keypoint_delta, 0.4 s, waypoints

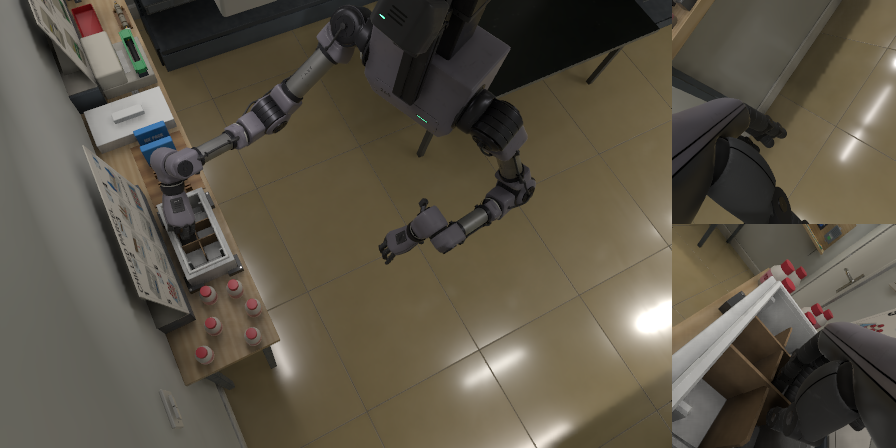R -348 1423 540, -21 96 -19, 46 -8 -88, 12, tips 15 33 124, 22 61 125, 5 60 125, -11 40 60, -27 38 54. L 320 1497 532, 33 94 1, 94 -33 10, 96, tips 15 12 123, 26 -105 124, 5 -106 125, -16 -106 122, -40 -102 103. Base. Camera 2369, 7 93 37, 100 -7 0

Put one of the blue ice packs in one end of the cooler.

R500494500498500504502499496t501500500i500501500m500500500r500500506l500499505 Lt500500500i500500500m500500500 B500500500
